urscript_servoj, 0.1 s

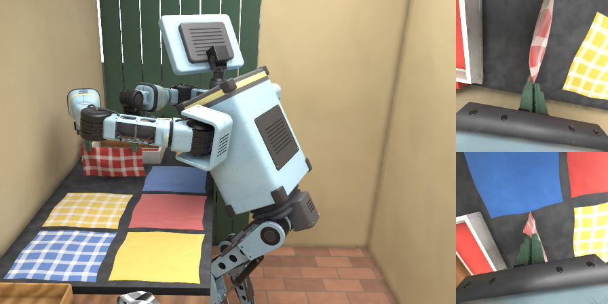R joints 120 -9 -80 79 88 -101 61, 436 128 938, -1 -2 -100, -44 90 -2, 2. L joints 129 35 -94 80 -83 92 -108, 598 216 939, 0 -1 -100, -44 90 -1, 2. Torso joints 361. Base. Camera -612 1433 1569, 40 -84 -36, -90 -44 3
servoj([2.1001, -0.1612, -1.4026, 1.3749, 1.5422, -1.7593, 1.0734]) # right
rq_move(250) # right
servoj([2.2457, 0.6032, -1.6368, 1.3990, -1.4519, 1.5971, -1.8865]) # left
rq_move(250) # left
set_torso([0.361])
set_base([0.000, 0.000, 0.0000])

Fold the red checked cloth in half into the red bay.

servoj([2.1016, -0.1622, -1.3984, 1.3815, 1.5451, -1.7628, 1.0726]) # right
rq_move(249) # right
servoj([2.2482, 0.6063, -1.6350, 1.4075, -1.4486, 1.6020, -1.8811]) # left
rq_move(249) # left
set_base([0.000, 0.000, 0.0001])
